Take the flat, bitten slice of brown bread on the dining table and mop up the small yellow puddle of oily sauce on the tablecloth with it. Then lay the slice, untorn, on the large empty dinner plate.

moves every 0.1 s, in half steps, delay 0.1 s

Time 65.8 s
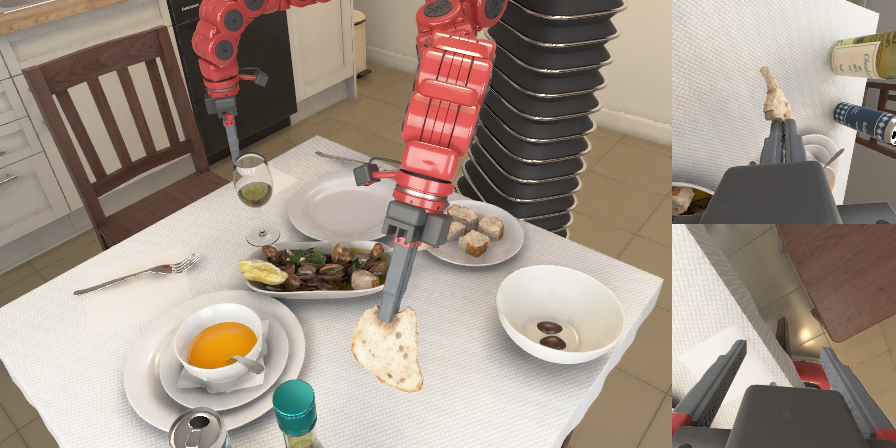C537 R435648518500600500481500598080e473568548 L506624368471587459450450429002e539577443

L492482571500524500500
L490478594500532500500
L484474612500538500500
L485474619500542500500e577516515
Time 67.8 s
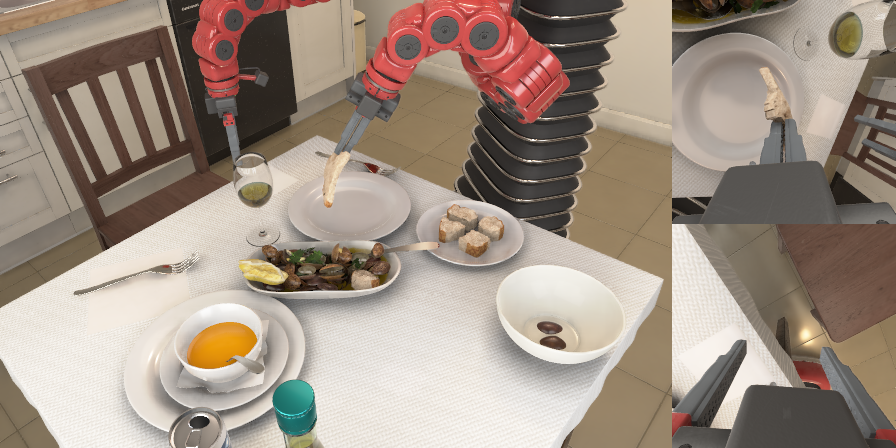C537 R435648518500600500481500598080e473568548 L494624470453588512416452523002e570586459

L511580514e517560530
L517570501e519556526
L524558496e522556523
L527548493
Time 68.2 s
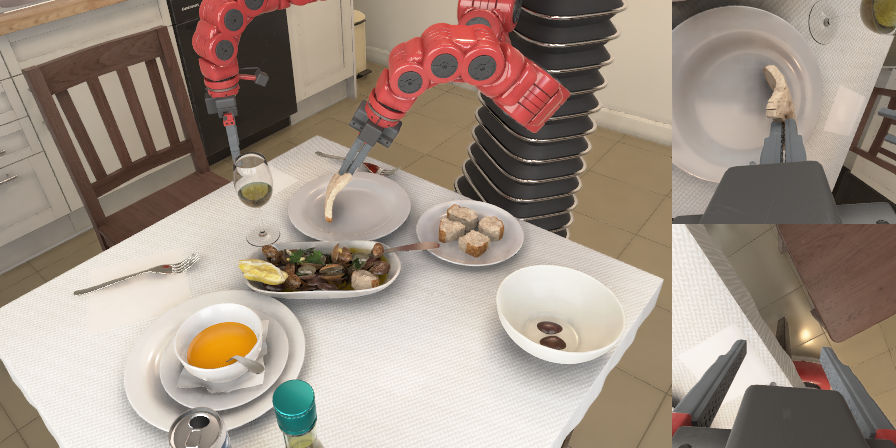C537 R435648518500600500481500598080e473568547 L495639473453587514416451525002e572596464

L531544494
L530538492
L530536492
L529534494
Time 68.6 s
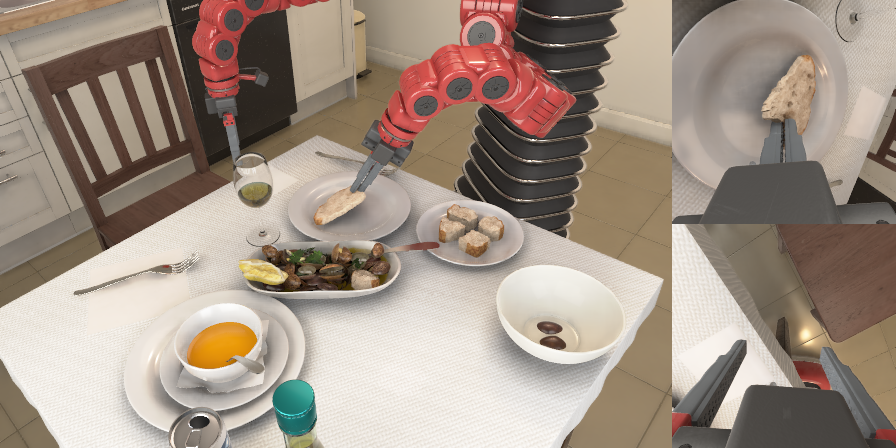C537 R435648518500600500481500598080e473568548 L501647471453587514416451525002e578603468

L527528495
L522522495e515526516
L514514498e507520510
L508506501
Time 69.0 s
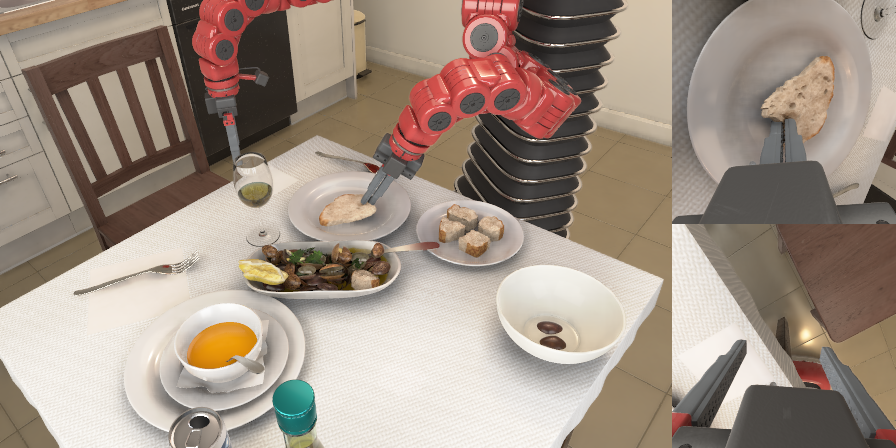C537 R435648518500600500481500598080e473569548 L505653470453587514417451525002e583607471

hold
hold
hold
L501496503500500500528
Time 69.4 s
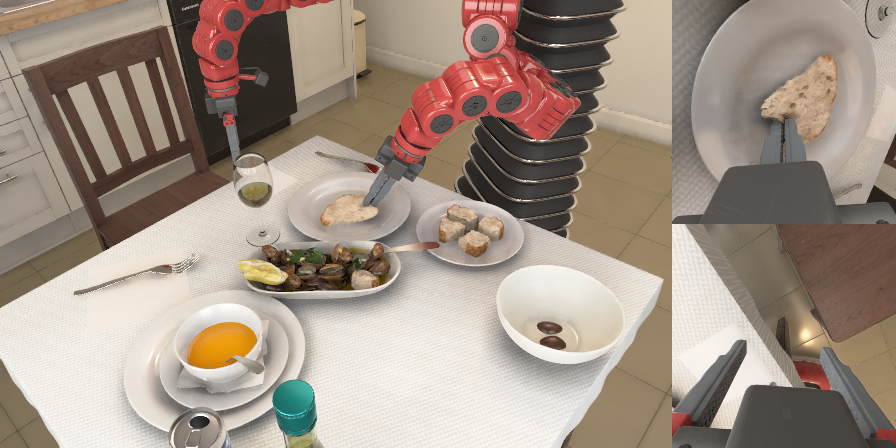C537 R435648518500600500481500598080e473569548 L506653470453587514416451525002e583608472

L502494501
L502492501
L506488501
L511478501
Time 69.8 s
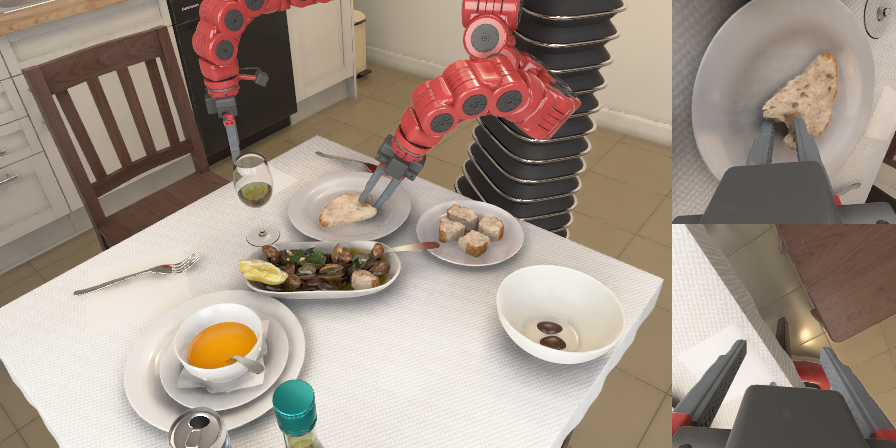C537 R435648518500600500481500598080e473569548 L506653469453587514416451525028e583608472

L514466498
L520454496e512468483
L526442492e523450479
L535428492e528444478
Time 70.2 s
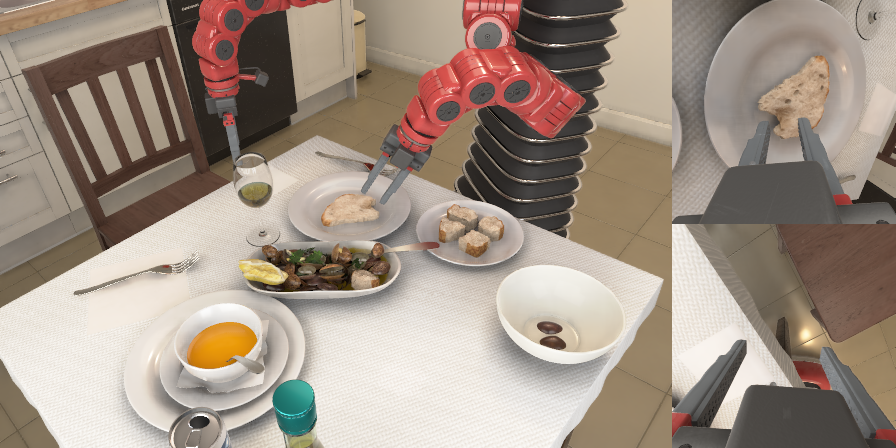C537 R435648518500600500481500598080e473569548 L509646469453587514416451525030e585605470

L544420491e532442477
L545418488e534438478
L544428489e532442482
L534444493
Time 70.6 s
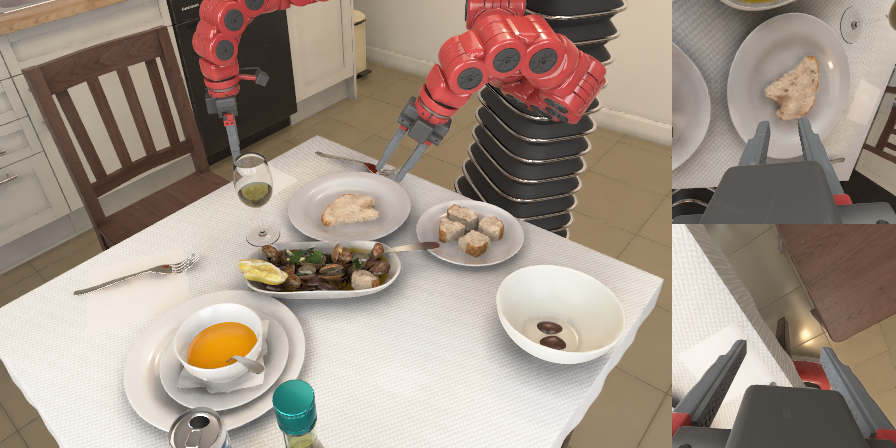C537 R435648518500600500481500598080e473568548 L516632466453587513416451525030e592594466

L523462497
L512478499
hold
hold
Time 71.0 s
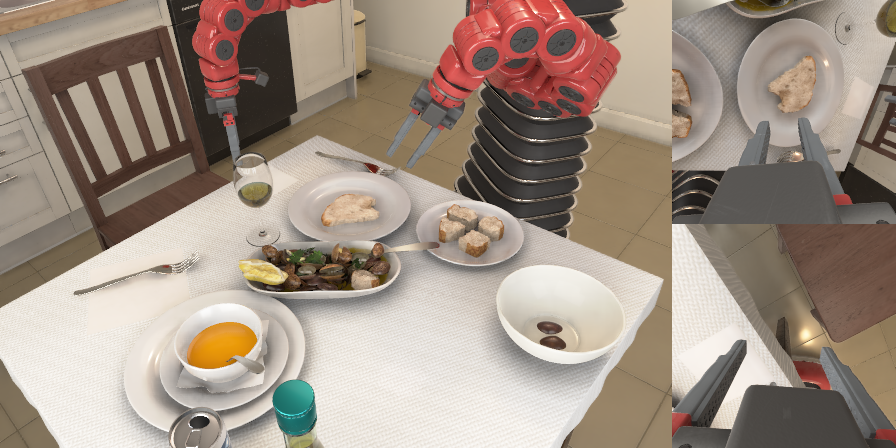C537 R435648518500600500481500598080e473569548 L520626465453587514416451525030e595588464

hold
hold
hold
hold
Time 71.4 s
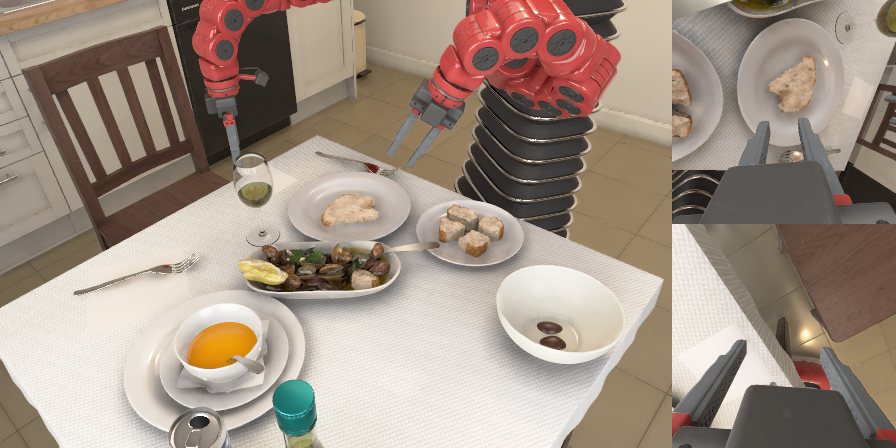C537 R435648518500600500481500598080e473569548 L520626465453587514416451525030e595588464

hold
hold
hold
hold
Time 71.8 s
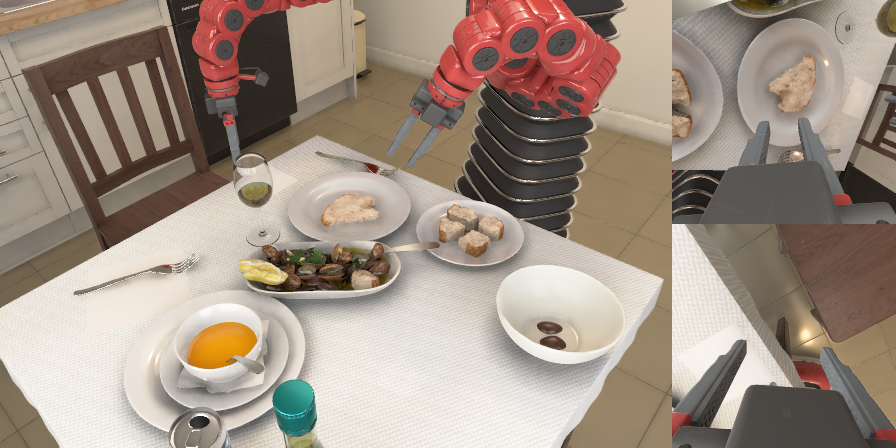C537 R435648518500600500481500598080e473569548 L520626465453587514416451525030e595588464

hold
hold
hold
hold
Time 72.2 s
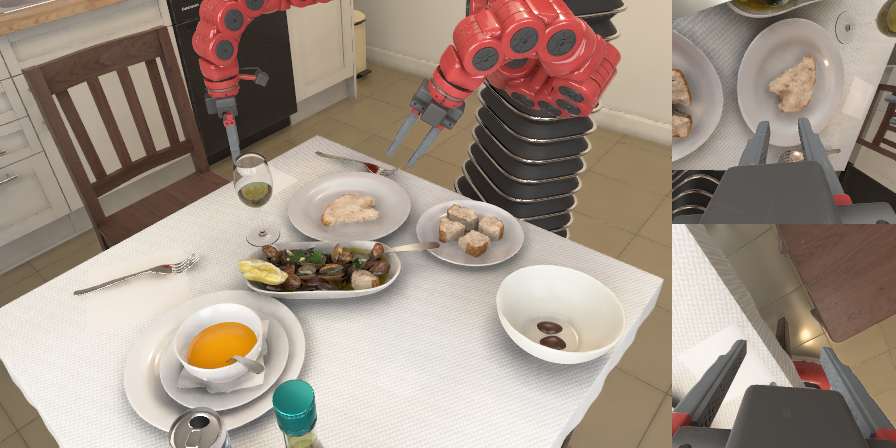C537 R435648518500600500481500598080e473569548 L520626465453587514416451525030e595588464

hold
hold
hold
hold
